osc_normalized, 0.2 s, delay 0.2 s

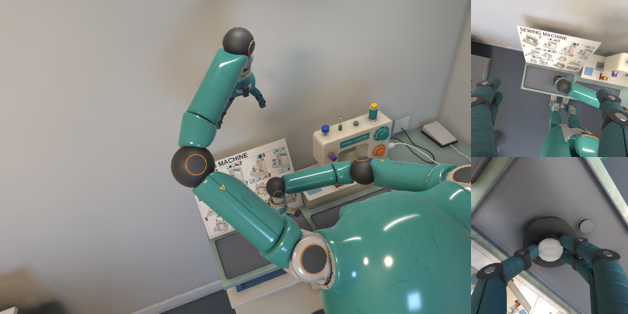R 400 157 39, 0 0 -100, -77 64 0, 25, tips 0 -22 145, 12 21 146, -12 20 146. L 425 230 599, 27 6 -96, 14 -99 -2, 126, tips 0 75 145, 12 -74 147, -12 -74 147. Base. Camera -363 400 1136, 75 -12 -65, -30 -94 -17

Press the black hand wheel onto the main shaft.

[0.002, 0.000, 0.063, 0.000, 0.000, 0.000, 0.84, 0.000, 0.000, 0.000, 0.000, 0.000, 0.000, 0.000, 0.000, 0.000, 0.000, 0.000, 0.000, 0.000, 0.000, 0.000, -1.00, 0.000, 0.000, 0.000, 0.000, 0.000, 0.000, 0.000, 0.000, 0.000, 0.000, 0.000, 0.000]
